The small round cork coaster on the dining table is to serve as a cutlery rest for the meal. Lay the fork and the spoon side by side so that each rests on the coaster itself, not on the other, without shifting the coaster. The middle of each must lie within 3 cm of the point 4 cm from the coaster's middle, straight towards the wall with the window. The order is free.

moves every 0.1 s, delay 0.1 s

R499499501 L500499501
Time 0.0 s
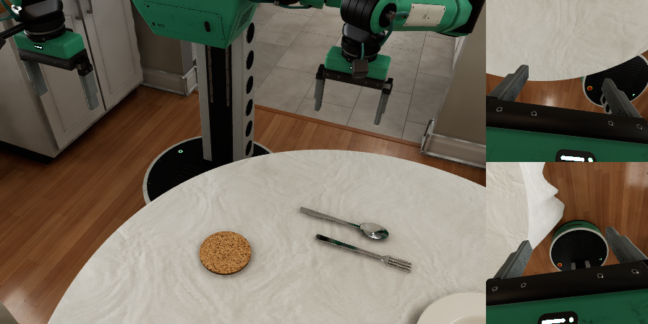C541 R419611418500600500408500538110e353565483 L553625427500600501408500538110e620593487

hold
R500499502 L500499501500499500500
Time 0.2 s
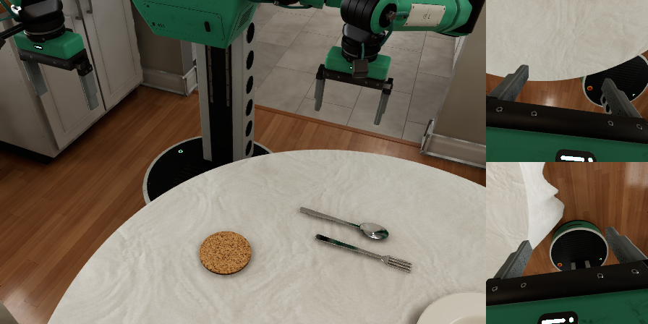C541 R419611417500600500408500538110e353565483 L553625427500600501408500538110e620593487

L500500500500497500500
L500501499500494500500
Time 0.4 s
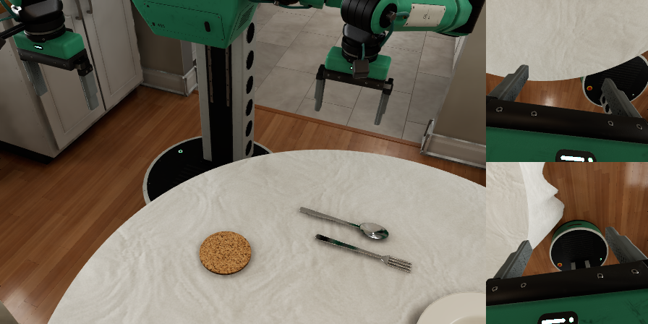C541 R419611418500600500408500538110e353565483 L554625427500600501407500536110e620593487

L501502498500492501500e499504499
L501503497500491501500
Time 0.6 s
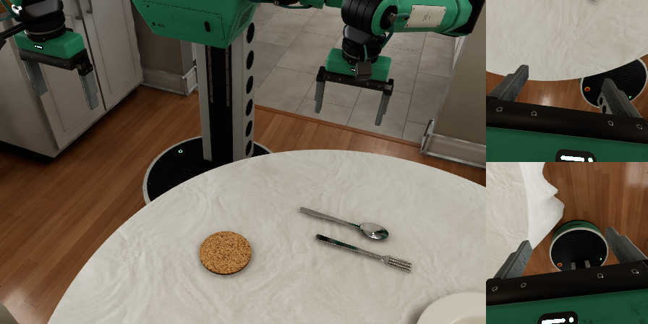C541 R419611418500600500408500538110e353565483 L554626426499600501405499531110e620594487

L502504497500489501500e499508499
L501505496500487500500e498509496
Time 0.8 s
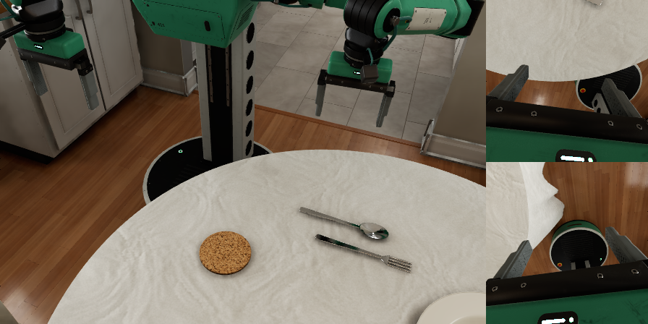C541 R419611418500600500408500538110e353565483 L554627425499600501403498524110e620595487

L501506495500485501500e497511496
L500507494500484501500e498508497
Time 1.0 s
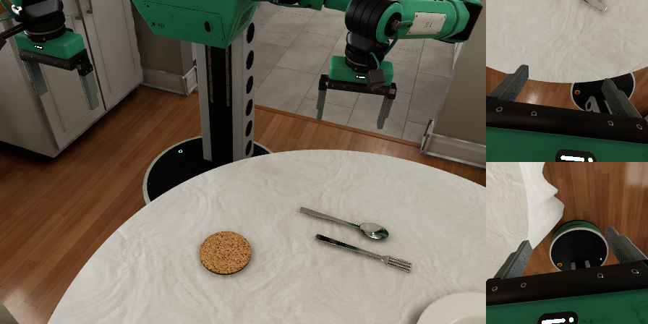C541 R419611418500600500408500538110e353565483 L554628424498600501401498513110e619598486

L500508493500483501500e498509497
L500508493501482501500e496510494
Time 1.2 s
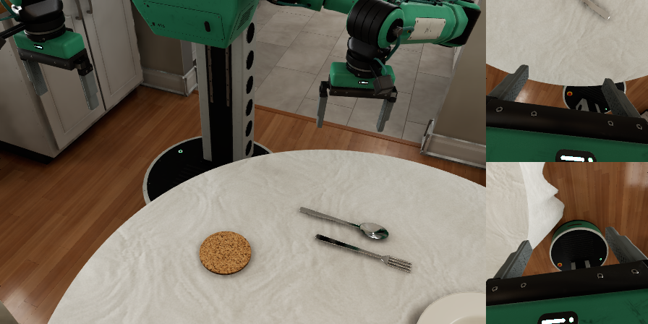C541 R419611418500600500408500538110e353565483 L554630422497600501400497500110e618600485

L498509492501481501500e496511493
L497509491501480501500e495512492
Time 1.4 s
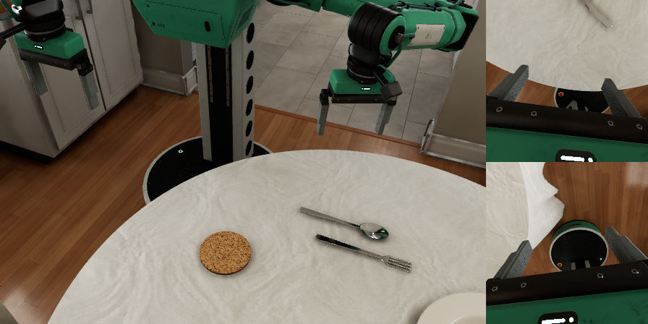C541 R419611418500600500408500538110e353565483 L554633420496600502401496486110e618602484

L496509491501480501500e494512491
L495509490501480501500e494510490
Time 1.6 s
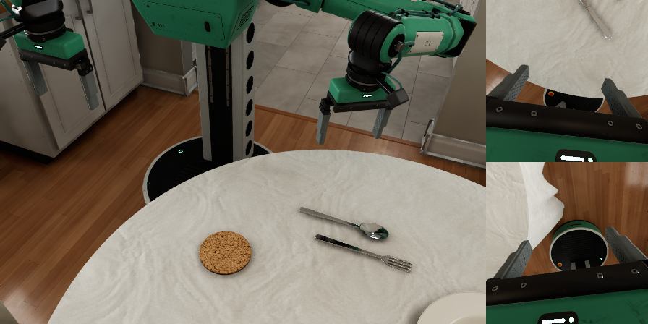C541 R419611418500600500408500538110e353565483 L553635418495600502404496472110e616605482

L493510489501480500500e494510489
L492509489501480500500e493510488
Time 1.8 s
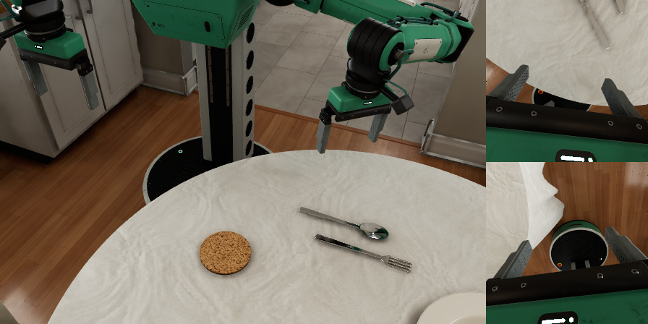C541 R419611418500600500408500538110e353565483 L552637415495600503409496458110e615608480

L491509489500481500500e492508487
L490508489500481500500e492508487
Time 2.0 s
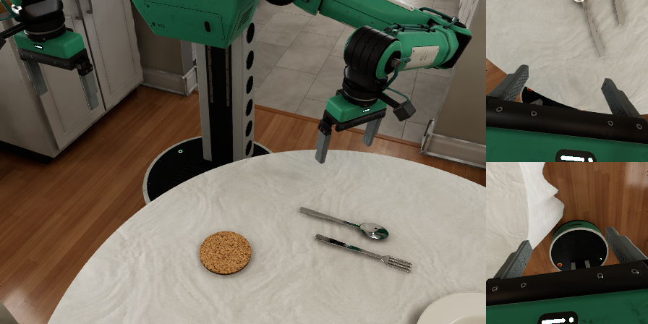C541 R419611418500600500408500538110e353565483 L550639413495600502416497445110e613609477

L490507489500482499500e491508486
L490506489501483499500e491507485
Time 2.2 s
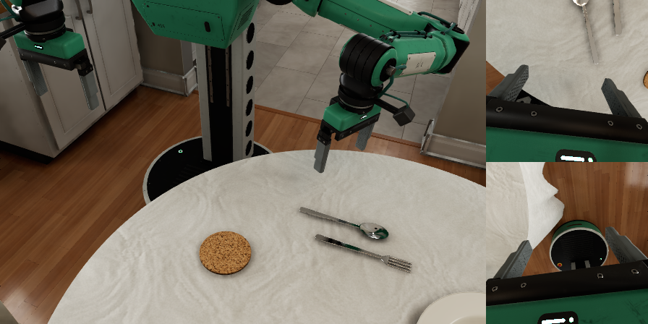C541 R419611418500600500408500538110e353565483 L548641410495600502425498434110e611611474

L489506490500484499500e491504485
L490504490500485499500
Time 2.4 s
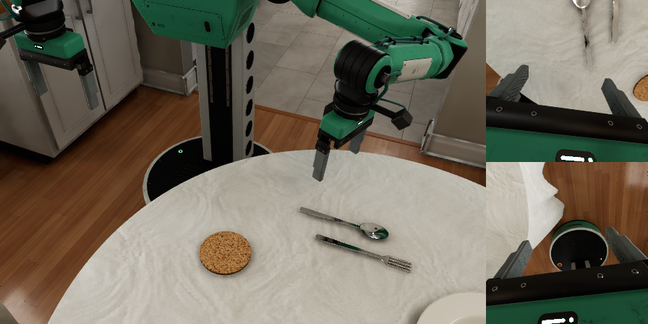C541 R419611418500600500408500538110e353565483 L546643407496600502433499426110e610612471

L490503490499486499500e491504487
L490502491499487499500e491503487
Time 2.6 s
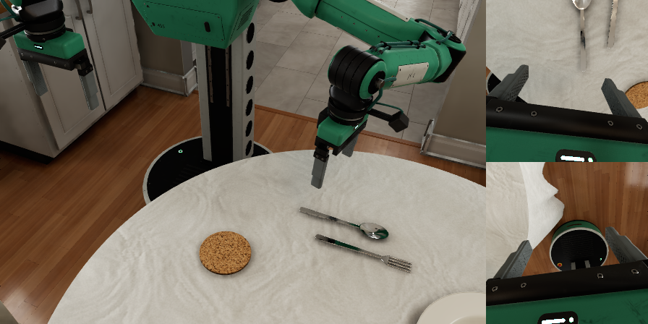C541 R419611418500600500408500538110e353565483 L544644405497600502441500419110e608613469

L491502492499488499500e492502488
L492501493499489498500e492502488
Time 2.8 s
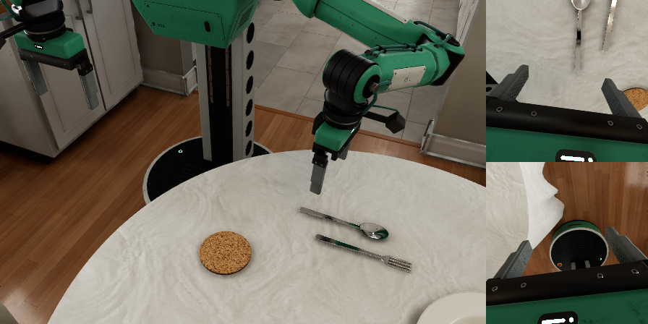C541 R419611418500600500408500538110e353565483 L542644403497600501449500414110e606613466

L493500494499491498500e493501489
L494499495499493499500e494501491
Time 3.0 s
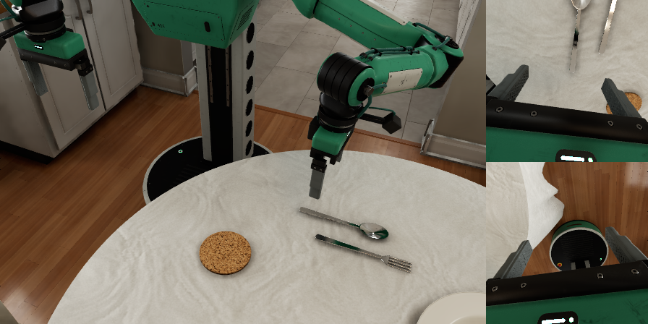C541 R419611418500600500408500538110e353565483 L540645401499600501455500411110e605613464

L496499496500494500500e495501493
L497499498500496500500e496501495
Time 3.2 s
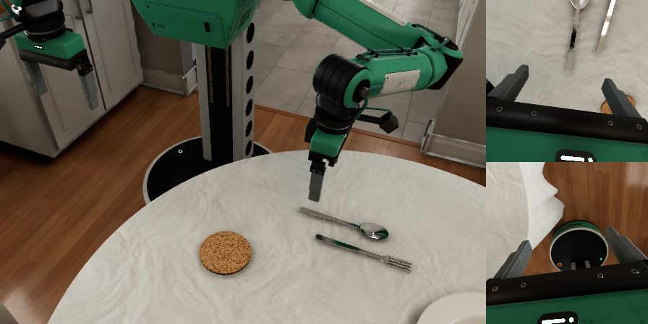C541 R419611418500600500408500538110e353565483 L539645400499600501459500409110e604613463

L498499499499498499500e497501496
Le498502498
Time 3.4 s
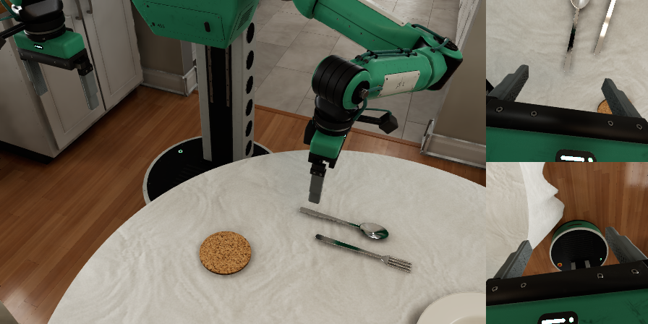C541 R419611418500600500408500538110e353565483 L539645400500600500461500408110e604612462

L499498501
hold
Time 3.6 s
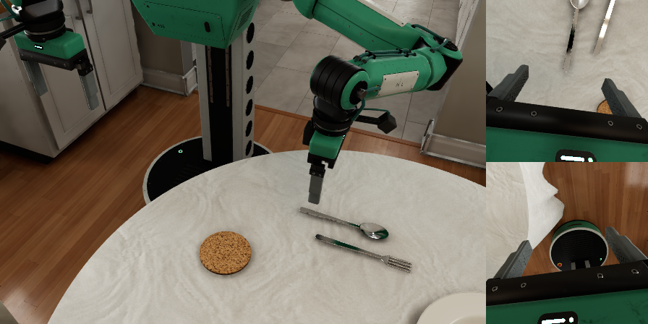C541 R419611418500600500408500538110e353565483 L539645400500600500461500408110e604613462

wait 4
L499498502
hold
L500498502
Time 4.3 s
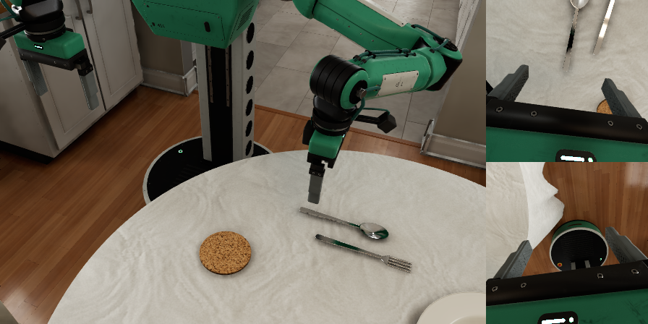C541 R419611418500600500408500538110e353565483 L538645400500600500461500408110e604613462

hold
hold
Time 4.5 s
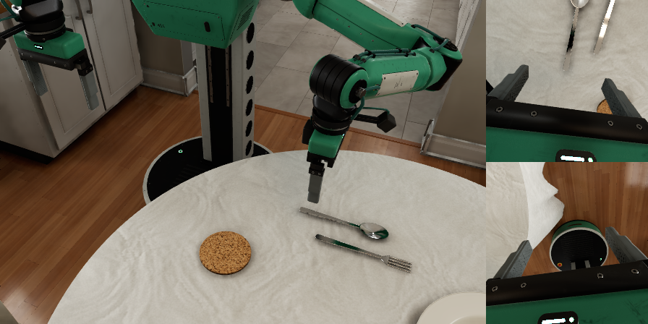C541 R419611418500600500408500538110e353565483 L539644400500600500461500408110e604612462

L505504499500500500460e504492502
L512511495500500500460e509483505
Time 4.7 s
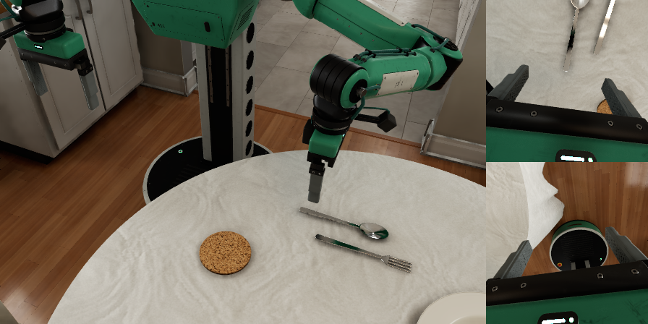C541 R419611418500600500408500538110e353565483 L539645400500600500461500408110e605611463

L521519491500500500460
L526525488500500500460
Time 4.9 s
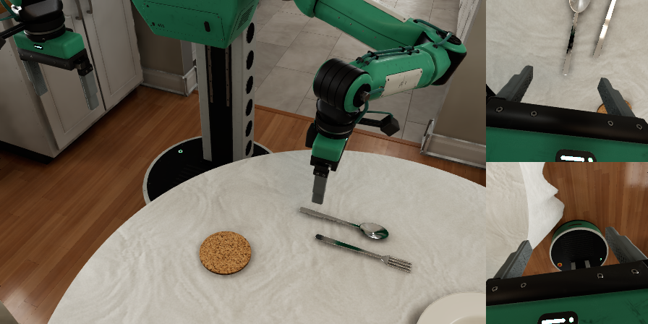C541 R419611418500600500408500538110e353565483 L542648398500600500461500408076e607607464

L525532489
L520535491
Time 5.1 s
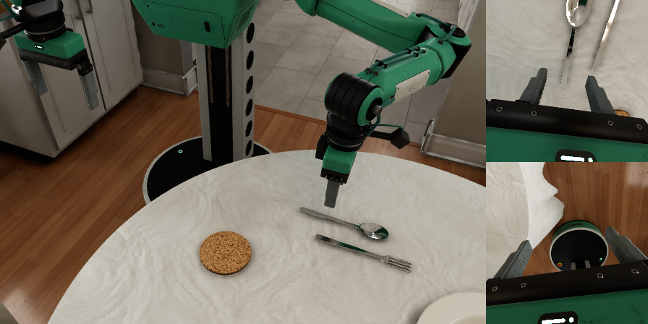C541 R419611418500600500408500538110e353565483 L548654395500600500461500408047e609606466

L512532495
L506525499
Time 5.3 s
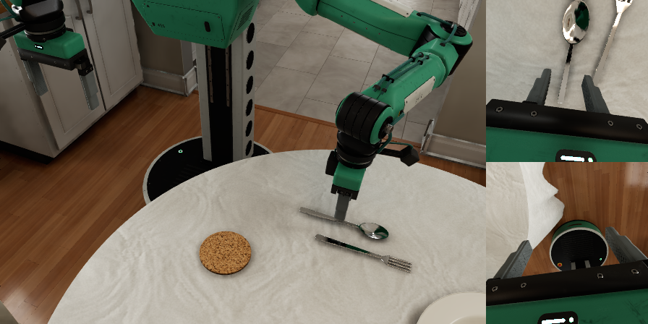C541 R419611418500600500408500538110e353565483 L552662394500600501461501408047e609607467

L502517501
L500510501
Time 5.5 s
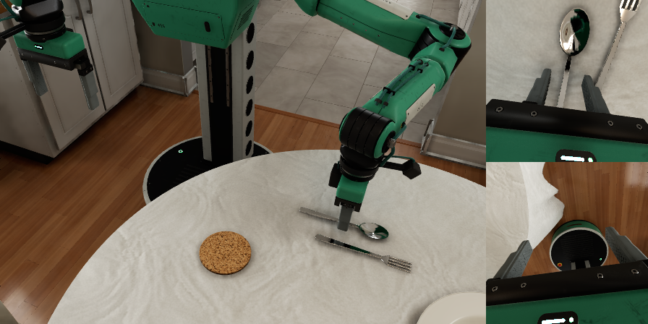C541 R419611418500600500408500538110e353565483 L553667393500600501461501408047e609608468

L499504501
hold
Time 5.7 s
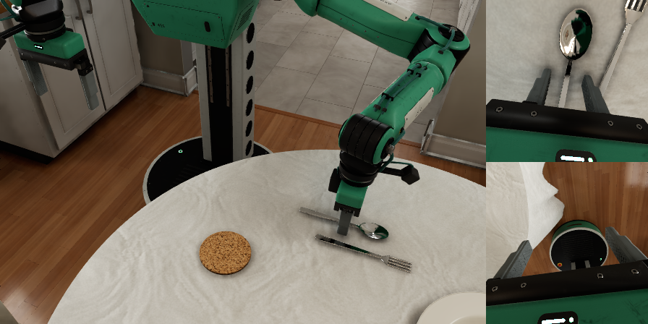C541 R419611418500600500408500538110e353565483 L553669393500600500461500408047e609609468

hold
hold
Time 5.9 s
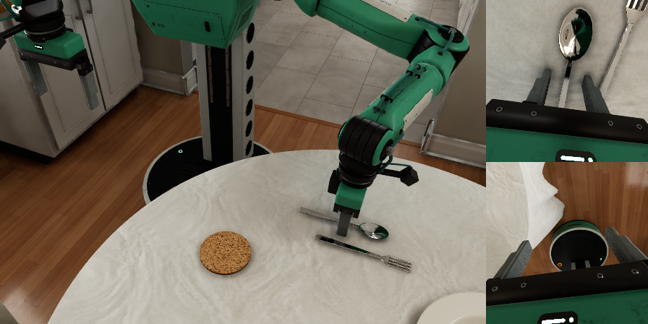C541 R419611418500600500408500538110e353565483 L552669393500600500461500408047e609609468

L500498501500500500460
L500498501500500500460
L500499501500500500462
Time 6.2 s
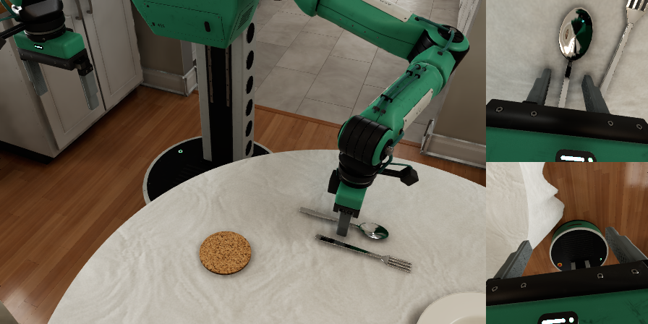C541 R419611418500600500408500538110e353565483 L552669393500600500461500408028e609609468

hold
hold
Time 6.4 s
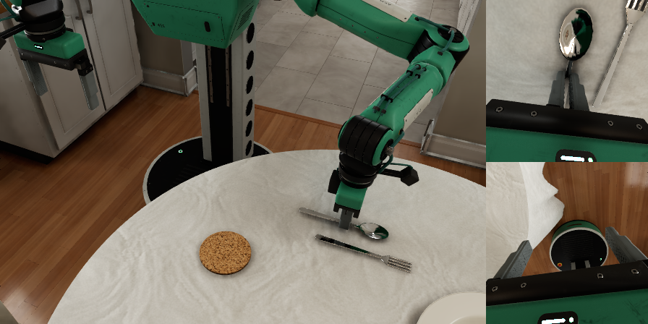C541 R419611418500600500408500538110e353565483 L552669393500600501461501408007e608609468

hold
L499493501
L499484501
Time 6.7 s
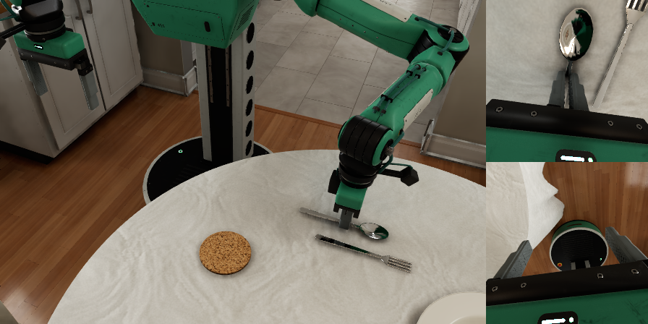C541 R419611418500600500408500538110e353565483 L552669393500600501461501408007e608609468

L492473500
L480466499
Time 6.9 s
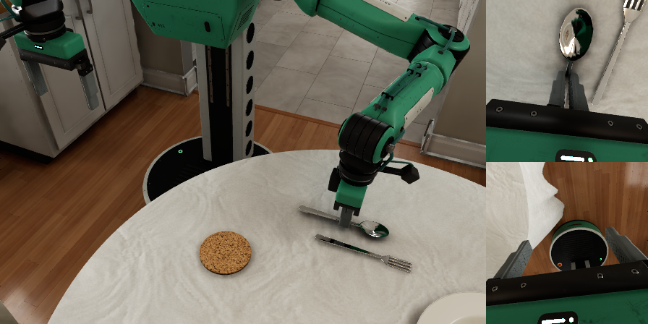C541 R419611418500600500408500538110e353565483 L552665393500600500461501408007e608608467

L466471497
L455484494499500499500
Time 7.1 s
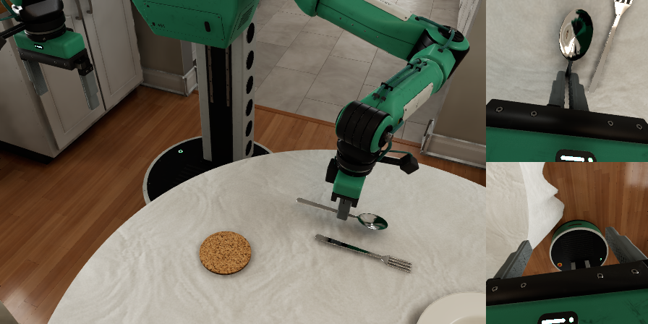C541 R419611418500600500408500538110e353565483 L547658392500600500461500408007e604612463

L449494493e464527468
L447498492499500499500e464516467
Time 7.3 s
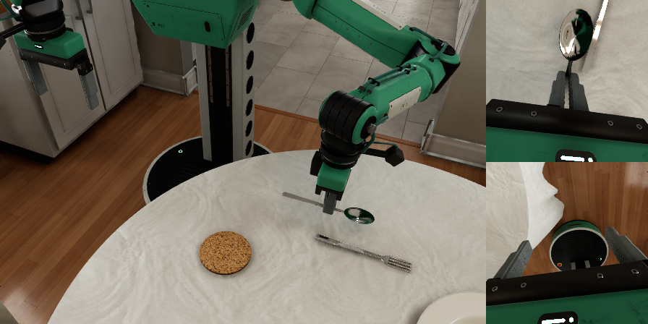C541 R419611418500600500408500538110e353565483 L537656391501600500461500408007e597618456

L448498492e465507467
L448499493499500499500e465502468
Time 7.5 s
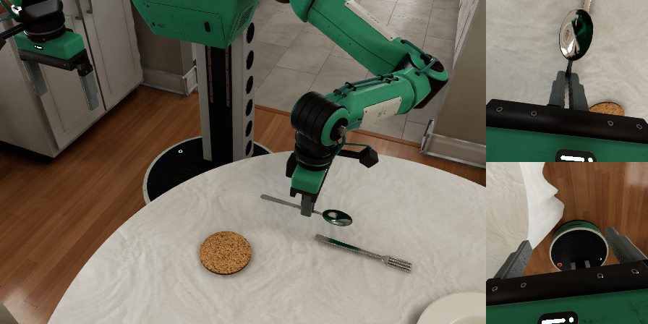C541 R419611418500600500408500538110e353565483 L526656389502600500461500408007e590620449

L448500493e463502469
L447501493e461502471
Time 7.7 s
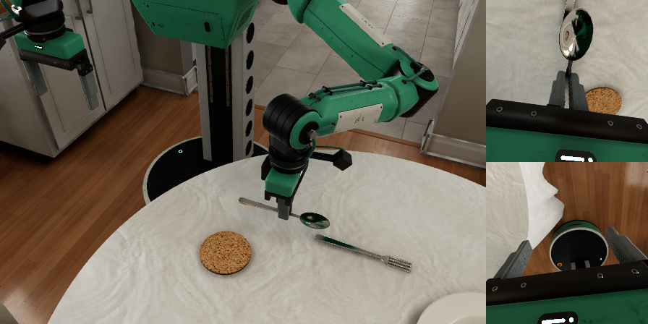C541 R419611418500600500408500538110e353565483 L515656387503600499461500408007e583620443

L448503493499499499500e460501473
L450506493e458504476
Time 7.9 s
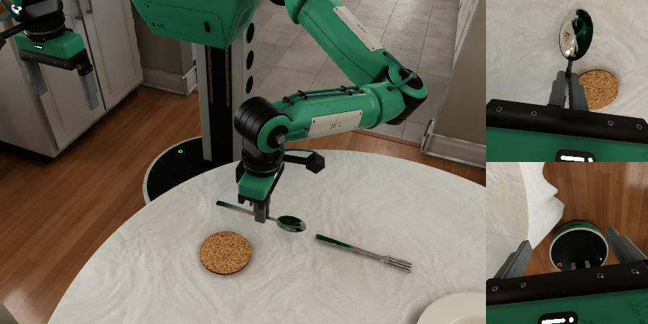C541 R419611418500600500408500538110e353565483 L503656385503600499461500408007e574620437

L456508494
L467508496
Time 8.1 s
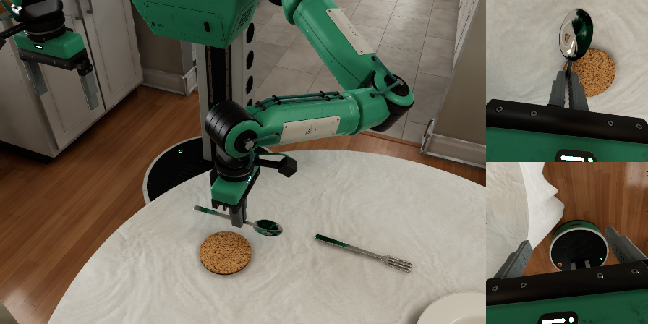C541 R419611418500600500408500538110e353565483 L493658383504600499462500408007e566622433

L480505498
L492501500
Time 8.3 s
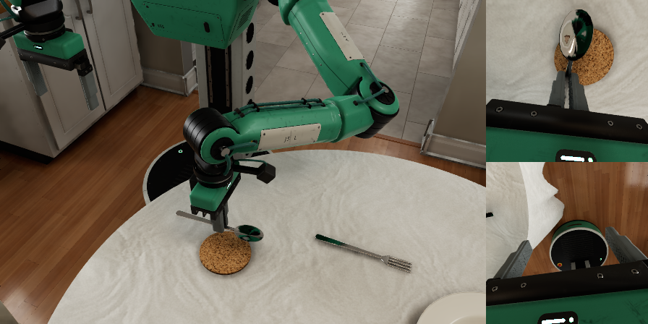C541 R419611418500600500408500538110e353565483 L487660382504600498462500408007e562623432

L498499501
hold
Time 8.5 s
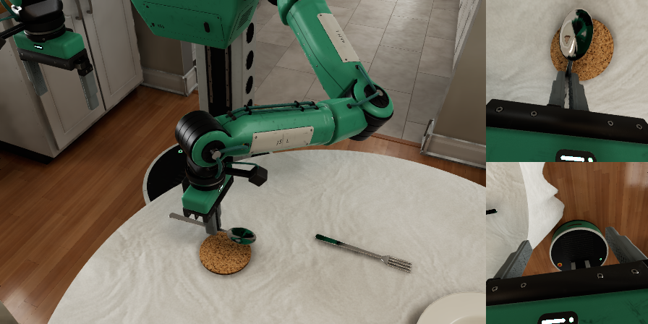C541 R419611418500600500408500538110e353565483 L486660382504600498462500408007e562623432

L500499501500500499500
hold
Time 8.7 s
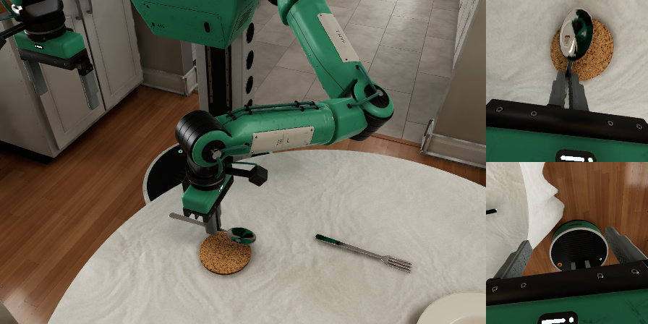C541 R419611418500600500408500538110e353565483 L486660382504600498462500408007e561623431

hold
L500508501
